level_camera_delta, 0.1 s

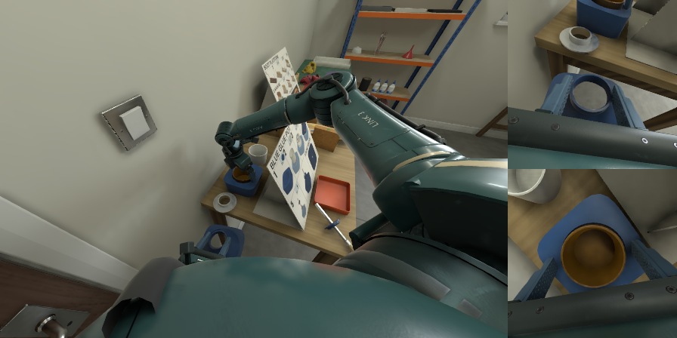R -42 499 471, 20 97 17, 67 -1 -74, 108. L -113 535 210, 22 46 86, 97 -1 -24, 57. Base. Head -27 46. Camera 1427, 0 72 70, 100 0 0

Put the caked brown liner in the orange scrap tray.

R500501500500499500500 L500500500500500500490 B500500500 E501500
